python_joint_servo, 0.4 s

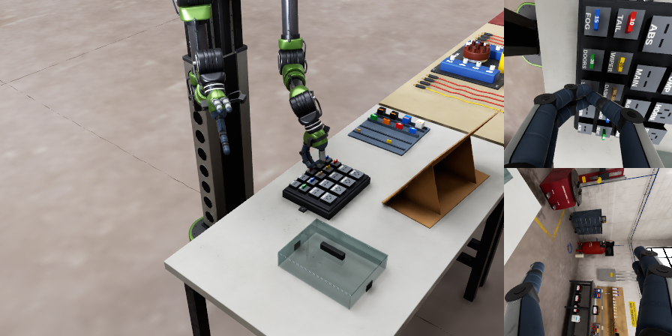R joints 31 -1 141 0 -100 -1, 504 -469 1258, 85 -49 -17, 15 -8 99, 126, tips 0 -75 146, 12 74 147, -12 74 147. L joints -40 7 89 -24 -72 -132, 455 -50 906, -11 -1 -99, 99 9 -11, 0, tips 0 6 144, 12 -4 144, -12 -4 144. Torso joints 763. Base. Camera 1425 -1189 1966, -61 54 -58, 68 73 -4
right.servo_j([0.536, -0.017, 2.460, 0.007, -1.740, -0.009])
right.gripper.move(0.126)
right.move_thumb(0.000, -0.075, 0.146)
right.move_index(0.012, 0.074, 0.147)
right.move_middle(-0.012, 0.074, 0.147)
left.servo_j([-0.697, 0.120, 1.558, -0.426, -1.264, -2.309])
left.gripper.move(0.000)
left.move_thumb(0.000, 0.006, 0.144)
left.move_index(0.012, -0.004, 0.144)
left.move_middle(-0.012, -0.004, 0.144)
torso.move(0.763)
base.move(0.000, 0.000, 0.000)

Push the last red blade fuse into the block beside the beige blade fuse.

right.servo_j([0.535, -0.017, 2.459, 0.006, -1.740, -0.009])
left.servo_j([-0.699, 0.121, 1.535, -0.430, -1.245, -2.297])
left.move_thumb(0.000, 0.005, 0.144)
left.move_index(0.012, -0.003, 0.143)
left.move_middle(-0.012, -0.003, 0.143)
